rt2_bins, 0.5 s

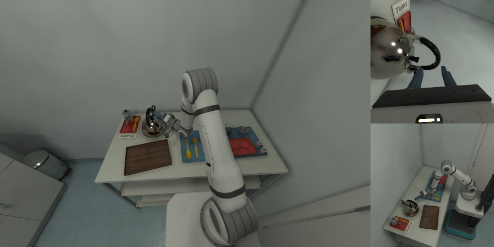R 609 296 1026, 59 81 0, -30 22 93, 46. Base. Camera 4 145 1571, 69 -4 -72, -6 -100 0

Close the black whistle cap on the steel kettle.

0 149 114 126 62 133 98 241 128 128 128
